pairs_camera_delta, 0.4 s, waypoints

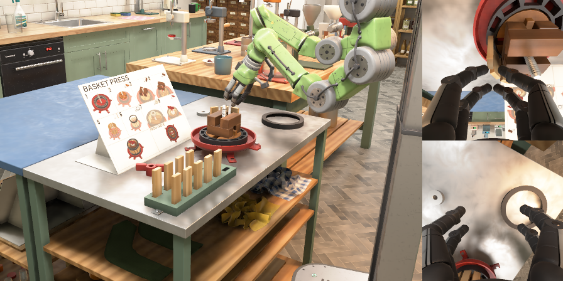R 191 -269 1953, -1 85 53, 99 6 -8, 89, tips 19 -52 147, 18 53 147, -18 53 147, -18 -52 147. L 79 -149 1707, -41 73 55, -56 27 -78, 14, tips 18 16 146, 18 -15 146, -18 -8 147, -18 9 147. Base. Camera 630, 2 -93 -36

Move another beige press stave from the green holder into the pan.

R: position x=+0 y=+0 z=-1 thumb thumb_x=+0 thumb_y=+0 thumb_z=+0 index index_x=+0 index_y=+0 index_z=+0 middle middle_x=+0 middle_y=+0 middle_z=+0 ring ring_x=+0 ring_y=+0 ring_z=+0 | L: position x=+1 y=+3 z=-58 rotation rx=-0.6 ry=+14.4 rz=+5.0 grip=+6 thumb thumb_x=+0 thumb_y=+2 thumb_z=+1 index index_x=+0 index_y=-3 index_z=+0 middle middle_x=+0 middle_y=-9 middle_z=+0 ring ring_x=+0 ring_y=+9 ring_z=+0 | base forward=+0 left=+0 turn_left=+0.0
